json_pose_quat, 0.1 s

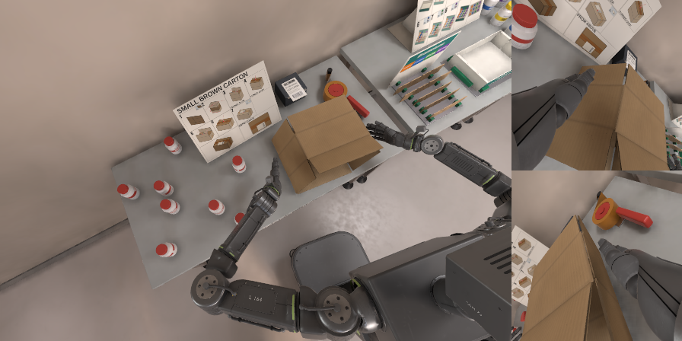R 510 -223 160, 19 97 -13, 83 -23 -51, 26, tips 47 87 62, 22 121 81, 4 129 85, -15 122 82, -33 103 72. L 502 123 200, 17 -97 -16, -76 -23 61, 25, tips 46 -87 63, 22 -121 81, 4 -129 86, -14 -121 82, -34 -105 70. Base. Camera 243 291 1061, 32 -4 -95, -34 -94 -8
{"right": {"position": [0.510, -0.223, 0.160], "rotation": [0.540, -0.686, -0.307, -0.379], "gripper": 0.026, "thumb": [0.047, 0.087, 0.062], "index": [0.022, 0.121, 0.081], "middle": [0.004, 0.129, 0.085], "ring": [-0.015, 0.122, 0.082], "little": [-0.033, 0.103, 0.072]}, "left": {"position": [0.502, 0.123, 0.200], "rotation": [0.557, 0.709, -0.275, 0.334], "gripper": 0.025, "thumb": [0.046, -0.087, 0.063], "index": [0.022, -0.121, 0.081], "middle": [0.004, -0.129, 0.086], "ring": [-0.014, -0.121, 0.082], "little": [-0.034, -0.105, 0.070]}, "base": [0.000, 0.000, 0.000]}

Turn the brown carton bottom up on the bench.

{"right": {"position": [0.517, -0.191, 0.135], "rotation": [0.538, -0.681, -0.312, -0.386], "gripper": 0.025, "index": [0.022, 0.120, 0.082], "middle": [0.004, 0.129, 0.086]}, "left": {"position": [0.510, 0.088, 0.142], "rotation": [0.532, 0.691, -0.296, 0.390], "middle": [0.003, -0.128, 0.086], "little": [-0.034, -0.104, 0.071]}}
